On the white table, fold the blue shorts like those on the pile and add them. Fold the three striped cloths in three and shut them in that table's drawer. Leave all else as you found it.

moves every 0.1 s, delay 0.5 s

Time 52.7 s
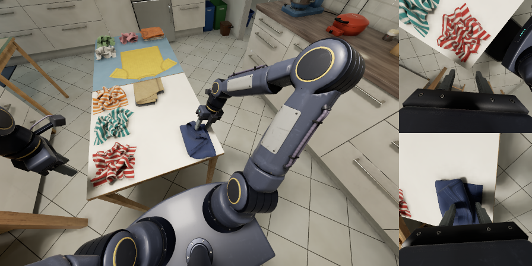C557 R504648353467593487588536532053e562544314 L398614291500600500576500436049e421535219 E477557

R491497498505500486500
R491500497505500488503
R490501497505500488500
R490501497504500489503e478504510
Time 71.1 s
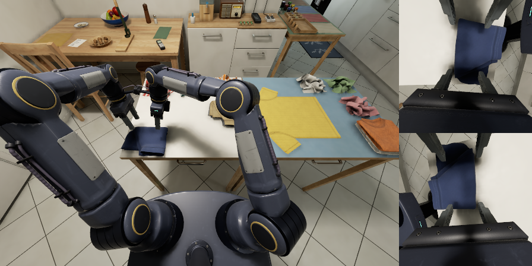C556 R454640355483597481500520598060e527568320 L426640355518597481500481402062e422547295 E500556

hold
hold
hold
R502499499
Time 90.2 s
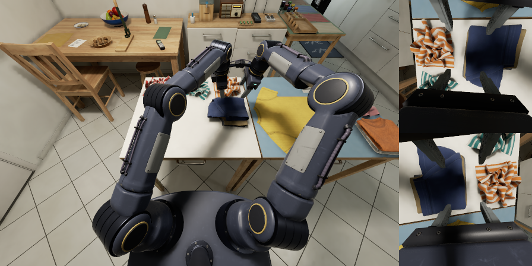C556 R556628401483596521500479598070e580559312 L531628401517596522500522402070e479572322 E500556

L498499499
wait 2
B504502500
B514509500
B528518500
B537525500
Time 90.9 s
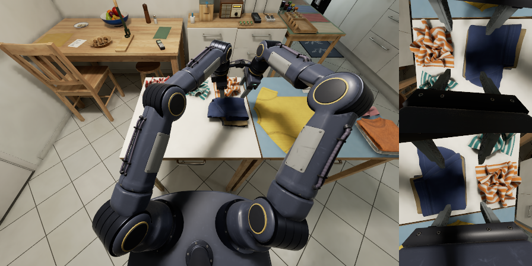C556 R556628401483596521500479598070e580559312 L531628401517596522500522402070e478571321 E500556

B538525500
B532521500
B518512500
hold
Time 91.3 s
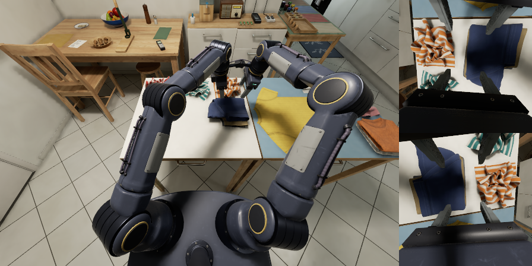C556 R555628401483596521500478598070e579559313 L530628401517596522500522402070e477571323 E500556

hold
hold
hold
hold
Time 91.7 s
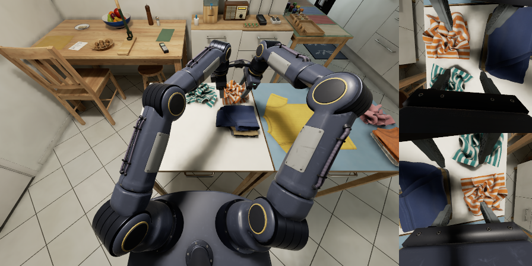C557 R556628400483596521500479598070e581559311 L531629401518596521500522402070e479571321 E500556

hold
hold
hold
hold
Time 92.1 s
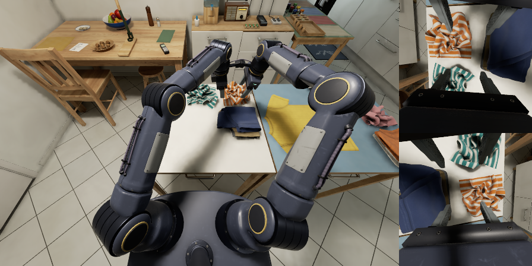C556 R556628401483596521500478598070e580559312 L531628401517596522500522402070e478571322 E500556

R494499499498504500495 L492500499498499500495
R487499499497508500491 L484500500497498500490
R481500499496510500500 L477500501496497500500
R480500498496510500486 L474500501496497500493
R478500499495510500500 L470501501495497501500
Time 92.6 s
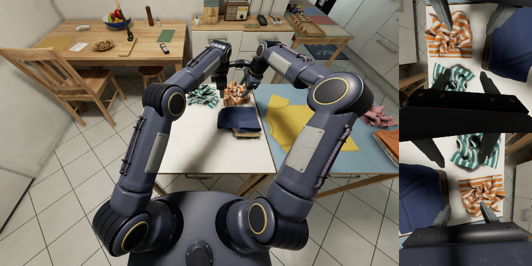C556 R556628401483596521500479598070e580559312 L530628401517596522500522402070e478571322 E500556

R476499499496509500493 L469501501495498501495
R475500499496509501500 L467501502496498500500
R474500498496510501496 L467500502496497500496
R474500498495510500500 L468501502495497501500
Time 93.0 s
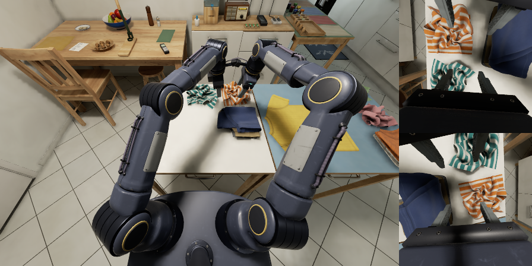C556 R552628401484597519509482598070e577559313 L526628401517597518502518402060e476571322 E500556

R474500499495510500495 L469501502495497501495
R476500500496510500500 L470502502496498500500
R478501499496509501495 L473501502496498500495
R481501499496509501500 L478502502496497501500
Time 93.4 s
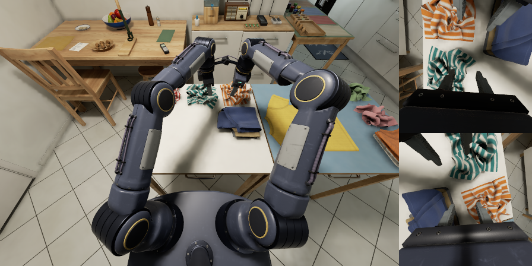C556 R542628401486598515522488597050e571560316 L513629402516598513505512401050e469571324 E500556

R485502499496509500500 L482503502496497501500
R487505499497508500500 L485507502497498501500
R488509499499506500500 L488510503499498500500
R490516500500505500500 L491516504500498500500
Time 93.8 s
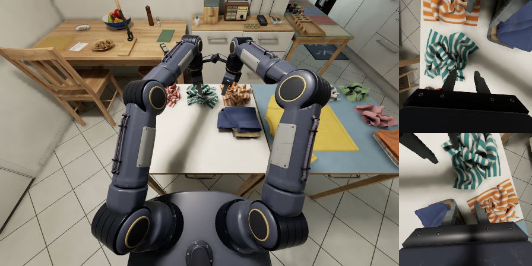C556 R532629400488599510536495593041e563562320 L501630403515599507509506401041e464572326 E500556

R492521500500504500500 L492520504500498500500
R492526500500504500500 L493523504500498500500
R493526500501504500500 L493522503
R493523500501504500500 L493521503500498500500
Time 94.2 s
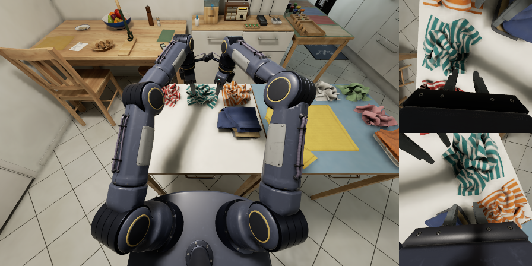C556 R526630401488599506547500588036e558565322 L493631405514599502513500401036e462576329 E500556

R495517500500504500500 L495517502
R497510499 L498509501
R499503499
hold
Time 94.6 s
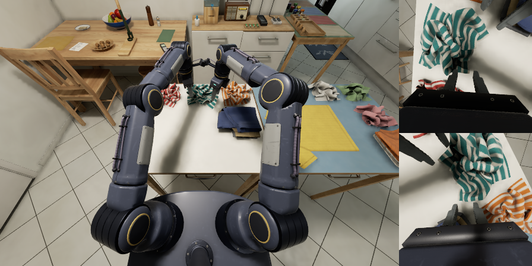C556 R522638401488599507553500585036e556567324 L490639407514599502515500401036e460579330 E500556

hold
hold
hold
R501499499
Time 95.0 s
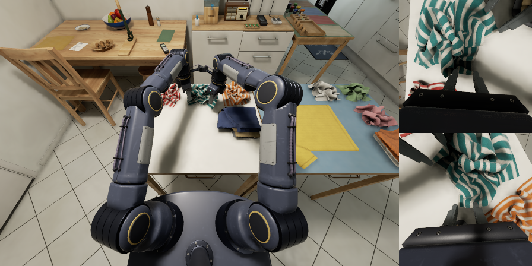C556 R520647401489599507557500582036e555569326 L488647409514599502517500401036e459582331 E500556

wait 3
R500504499 L499504498
R500508499501499501500 L499508498
R500513499 L498512499500499500500
R500513500 L497513499
R500513500 L497513498
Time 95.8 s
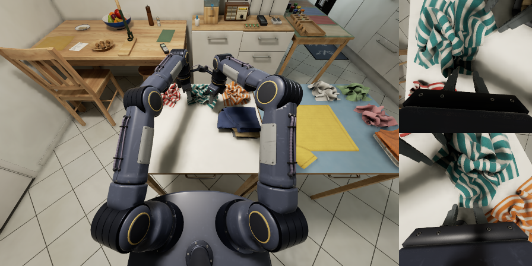C556 R520646401489599507557500582036e555569326 L488646409514599502517500401036e459582332 E500556

R500510500 L497511498501500500500
R500506499500499500500 L499506498
hold
hold
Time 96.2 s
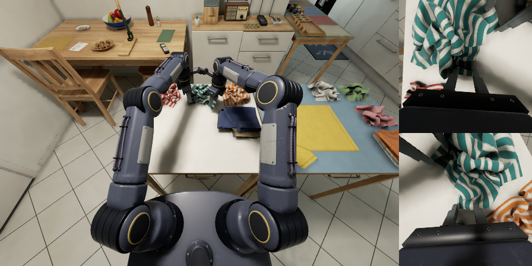C556 R520650401488599508556500583036e555570326 L487650409514599502518500402036e458583332 E500556

hold
hold
R500501499 L500501499
R500503499 L500503499
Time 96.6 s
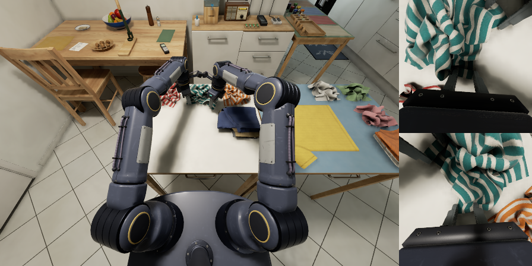C556 R520654402488599508556500583036e555572327 L486654408514599503518500402036e457583332 E500556

R500504499 L499505499
R500504499 L499505498
R500504499 L500504498
R500504499 L500503499
R500498499 L500499499
hold
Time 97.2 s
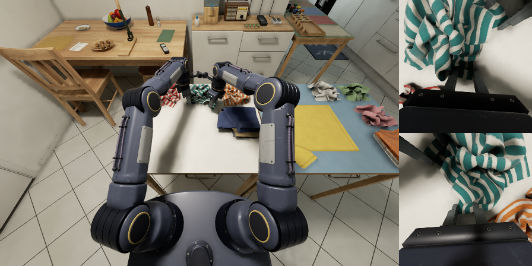C556 R520655402488599508556500583036e555573328 L486655409514599503518500402036e457583332 E500556

hold
hold
hold
hold
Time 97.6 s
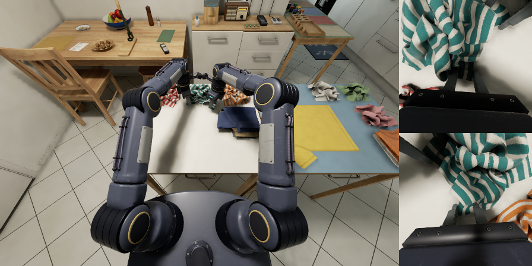C556 R520656402488599508556500583036e555573328 L486656409514599503518501402036e457584333 E500556

R500500499 L500500499
R500501499 L500501499
R500502499
R500503499 L500502498
R500504499
L500502499
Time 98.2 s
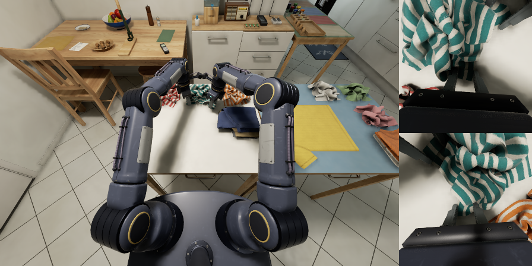C556 R520656402488599508556500583036e555573328 L486656408514599503518500402036e457584332 E500556

R500503500500500500495 L500503500500500500495
R501503501 L500503501
R502503502500500500490 L500503502500500500490
R502503501 L499503502
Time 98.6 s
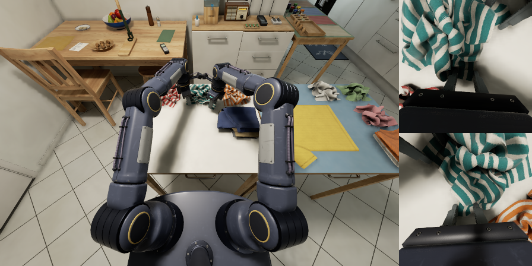C556 R520656402488599508556500583036e555573328 L486656409514599503518501402036e457584333 E500556

R502503501499500500494 L499503502500500500490
R502503502 L499503503500500500493
R502503502500500500494 L499502503500500500490
R502503502500500500500 L499503503
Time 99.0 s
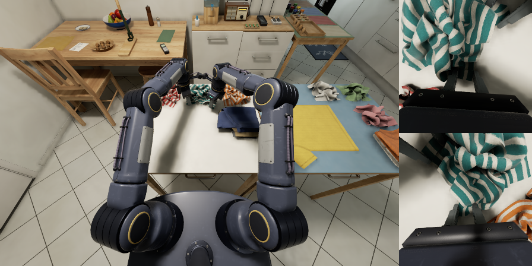C556 R520656403488599509556499583026e555573328 L486656409514599503518500402036e457584333 E500556

R502503501500500500493 L499503502500500500493
R503503502500500500493 L499503503501500500493
R503503502 L499503502
hold
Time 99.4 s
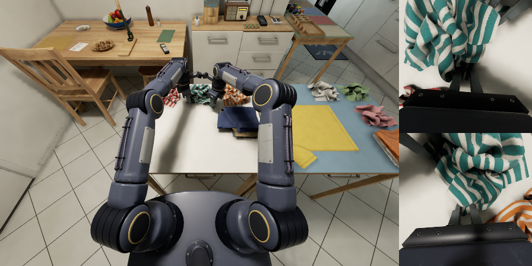C556 R521656404488599508556500583014e555575329 L486656411514599502518500402014e458587334 E500556

hold
L499502500500500500490
hold
hold
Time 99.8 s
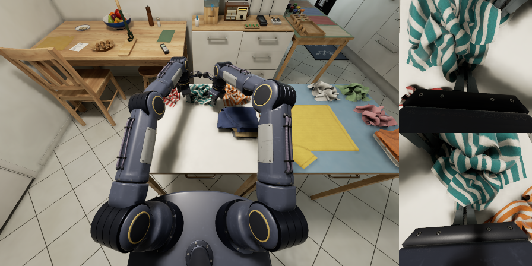C556 R521656405488599509556499583005e555575329 L486656412514599503518500402006e459589335 E500556

hold
hold
hold
hold
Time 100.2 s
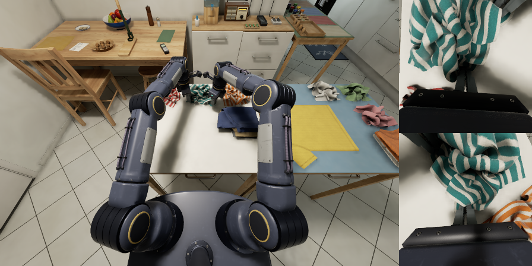C556 R522656405488599509556500583005e555576330 L486656412514599503518500402004e459590335 E500556

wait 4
R501497498500499500500 L499498496500501500500
R500492496499497500500 L498492494499502500500
R499486495500496500495 L497485493500502500500
R498481494500495500500 L498481493500502500500
R498479493500495500500 L498480492500502500500
R498481494500496500500 L498482492500502500500
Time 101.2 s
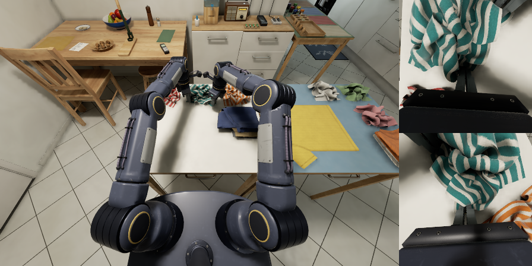C556 R522656405488599509556500583005e555576330 L486656412514599503518500402002e459590335 E500556

R498483495500496500500 L497483493500502500500
R499486495499496500500 L498486494500502501500
R499492497 L499492496
R500497498500499500500
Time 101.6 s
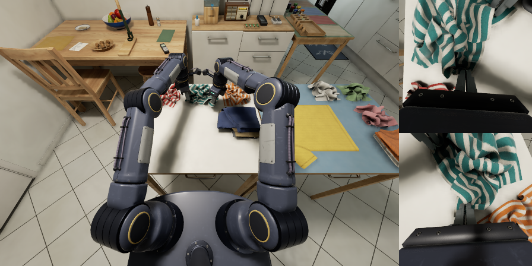C556 R521650403488599507550500586003e556573328 L485650410514599502515500401002e458585333 E500556

hold
hold
hold
hold
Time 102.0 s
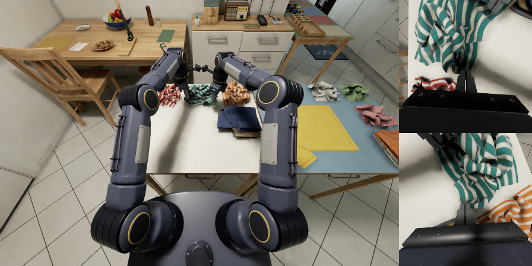C556 R521644401487599506546501589001e556570326 L484644408513599502513500401002e456580331 E500556

hold
hold
R500492497500496500500 L498492496500501499500
R500484495500493500500 L495484493500502499500
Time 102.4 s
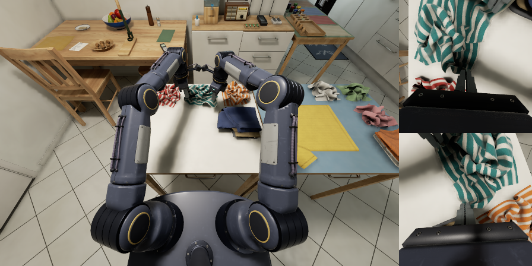C556 R521644401487599506545501589001e556570326 L484644408513599502513500401002e456579331 E500556

R500477494501491500500 L493477490500503500500
R499476493501491500500 L493475489500503500500
R499473492500490500500 L492473488500503500500
R500471492500490500500 L491471487500503500500
R500469491500491500500 L490469486
R500470490500491500500 L490469486500502500500
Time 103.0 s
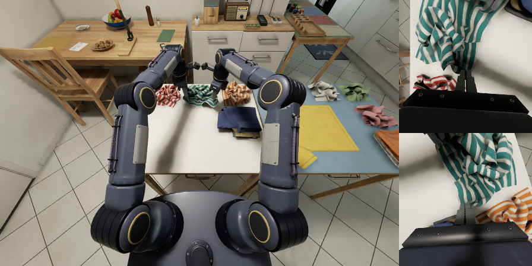C556 R521640400487599505540501592001e556569325 L483640406514599501511500401002e455577329 E500556

R499470490500491500500 L490469486500503500500
R500471490500491500500 L490472486
R499472488500493499500 L489472485499502500500
R497472487500495500500 L488471484
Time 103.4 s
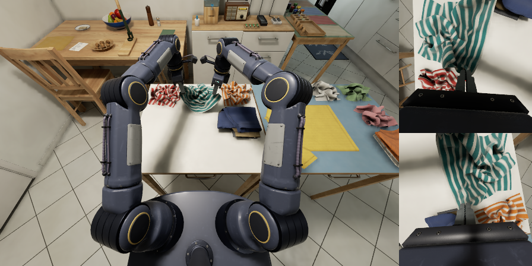C556 R521629398486599504527500596001e557565323 L480629402514599501507500400002e452569325 E500556

R495470485500497500500 L487470482500501500500
R493470484500498500500 L487471481
R491469482500497500500 L486469479500501500500
R490470481500497500500 L485469479
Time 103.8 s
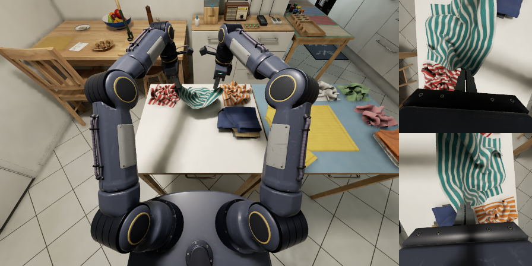C556 R521617394486599502514500599001e557561320 L476617396514599500504500400002e449562320 E500556

R490470480500497500500 L485470479
R489470480500497500500 L484470478500501500500
R488471480500497500500 L485472478
R488473480500497500500 L486473479500501500500
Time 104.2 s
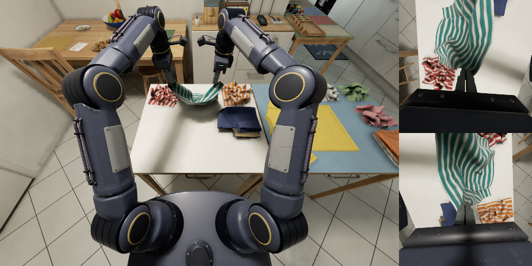C556 R518605388486599502510500599001e557557316 L470605389514599500503500400002e445555314 E500556

R489475482500497500500 L487475482
R490477484500497500500 L488476483500501500500
R492479486500497500500 L489479485
R494483487 L492483487500501500500
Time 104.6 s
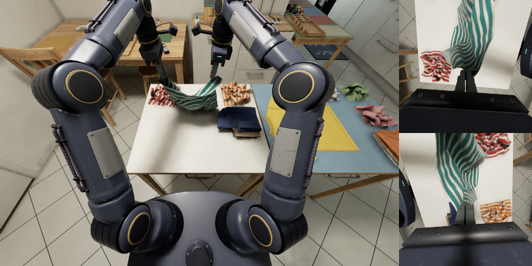C556 R514593381486599501506500600001e556552311 L464593381514599500501500400002e440549306 E500556

R497490492 L496490492
R499496496500499500500 L499495496
hold
hold
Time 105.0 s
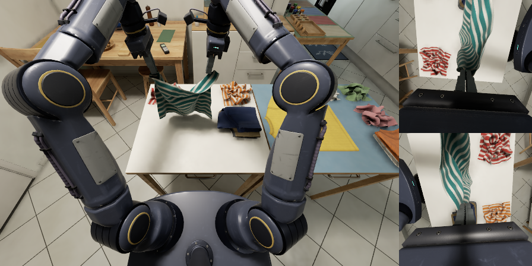C556 R510583374486599501502499600001e553549308 L459583374514599500500500400002e437545300 E500556

hold
hold
R500499499
L501500499
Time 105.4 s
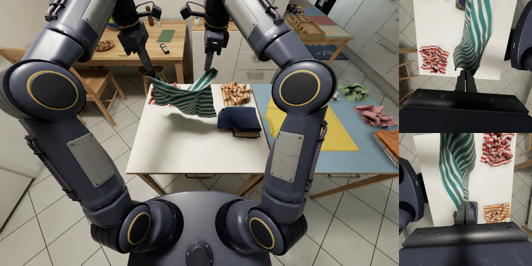C556 R508580372486599501500499600001e552548307 L457579371514599500500500400002e436543297 E500556

hold
hold
hold
hold
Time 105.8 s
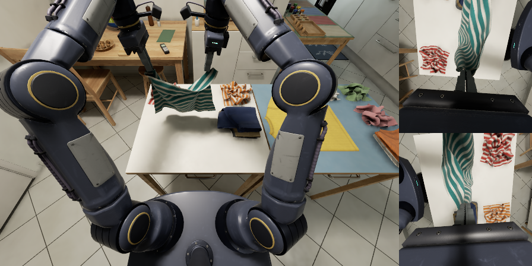C556 R508580372486599500500500600001e552548307 L457579372514599500500500400002e436543297 E500556

hold
hold
hold
hold
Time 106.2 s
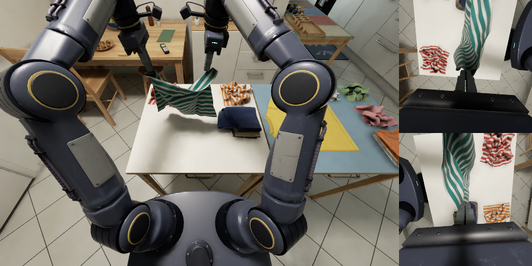C556 R508580372486599500500499600001e552548307 L457580372514599500500500400002e436543297 E500556

hold
hold
hold
R499501496 L492501496
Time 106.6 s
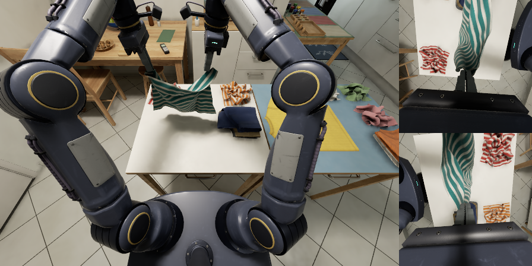C556 R508580372486599500500500600001e552548307 L457580372514599500500500400002e436543297 E500556

R498502493 L484502493
R496503490 L477503490
R496504489 L475503489
R497504489499500500500 L476503490500500501500
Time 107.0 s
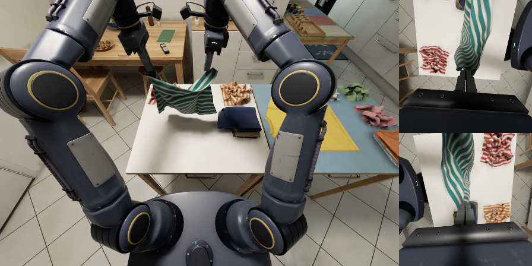C556 R508580372486599500500500600001e552548307 L457580372514599500500500400002e436543297 E500556

R497503491 L479503491
L488501494
R500500497
hold
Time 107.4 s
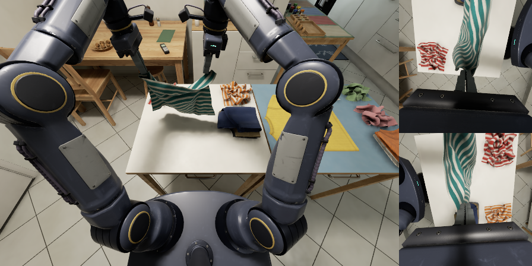C556 R507581369486599500500500600001e553547305 L450581369514599500500500400002e433542294 E500556

hold
hold
hold
L500499499
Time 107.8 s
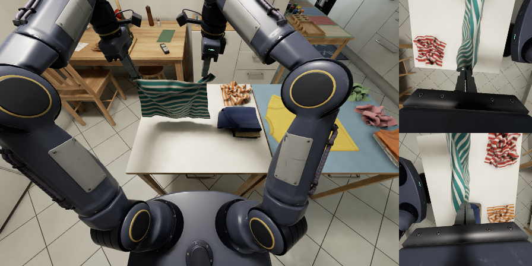C556 R506582367486599500500500600001e555545303 L443582367514599500500500400002e430541290 E500556

R502499499 L498499499
L497499499
R503499499 L496499499
R503499499 L496499499
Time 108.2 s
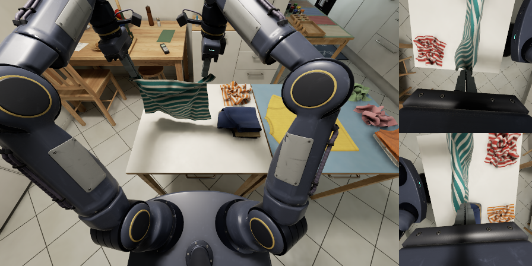C556 R506582367486599500500500600001e555545303 L443582366514599500500500400002e430541290 E500556

R503499499 L495500499
R503500498 L495500499
R503500498 L495499498
R503499499 L496499498
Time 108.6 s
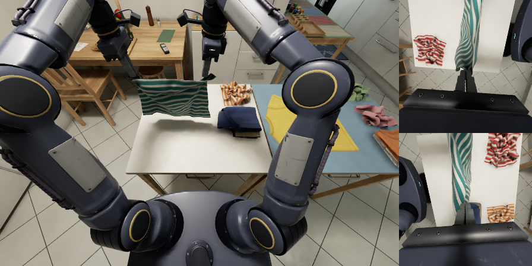C556 R506582367486599500500500600001e555545303 L442582367514599500500500400002e429541290 E500556

R503499499 L496499499
R503499499 L496499499
R503499499 L496499499
R503499499 L496499499
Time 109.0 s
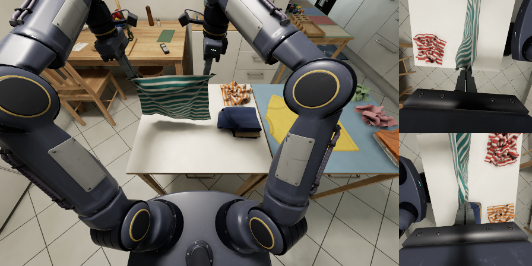C556 R507582367486599499500501600001e556545303 L440582367514599500500500400002e429541290 E500556

R504499499 L495499499
L495500499
R504500498 L495500499
R500500499 L502499499
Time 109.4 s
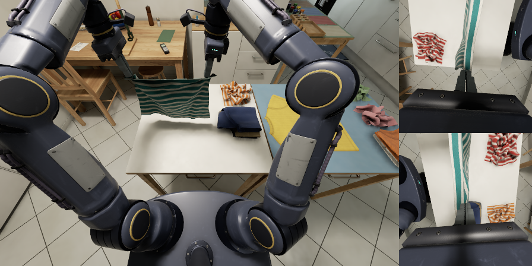C556 R508582367486599499500500600001e556545302 L438582366514599500500500400002e428542290 E500556

R500499499
hold
hold
hold
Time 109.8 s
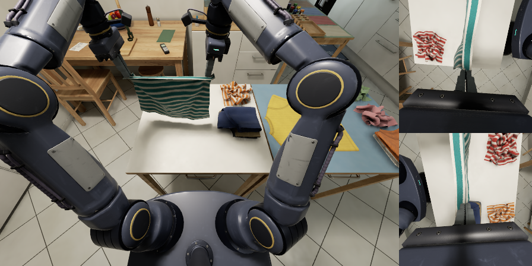C556 R509582367486599500500500600001e557545302 L436582367514599500500500400002e428542290 E500556

hold
hold
hold
hold
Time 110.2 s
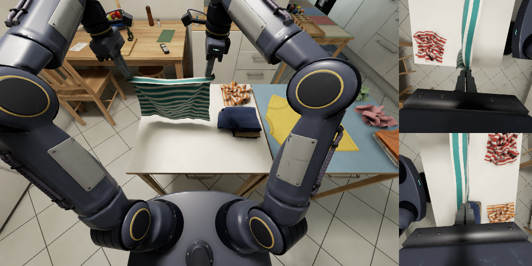C556 R509582367486599500500500600001e557545302 L437582367514599500500500400002e428542290 E500556

hold
hold
hold
hold
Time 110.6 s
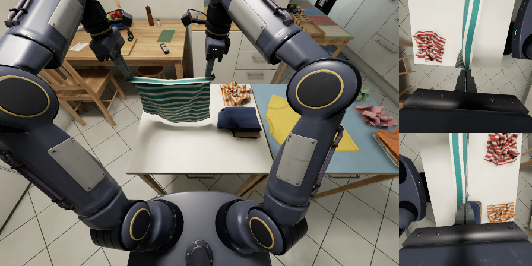C556 R509582367486599500500500600001e557545302 L437582367514599500500500400002e428542290 E500556

hold
hold
hold
hold
